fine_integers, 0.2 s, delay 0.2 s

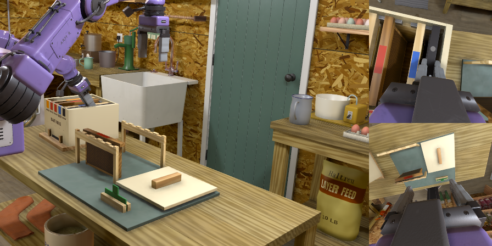R 583 -70 1302, 0 0 -100, 0 -100 0, 94. L 652 430 1032, 55 -2 -84, -3 -100 0, 20. Base. Camera -266 -1157 1464, 65 71 -26, 74 -67 5
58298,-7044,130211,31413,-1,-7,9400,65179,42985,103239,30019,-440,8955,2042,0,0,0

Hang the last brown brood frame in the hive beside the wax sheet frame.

58271,-7095,130222,31414,0,-9,9400,65113,42951,102814,30035,-428,8929,3542,5,-1,0
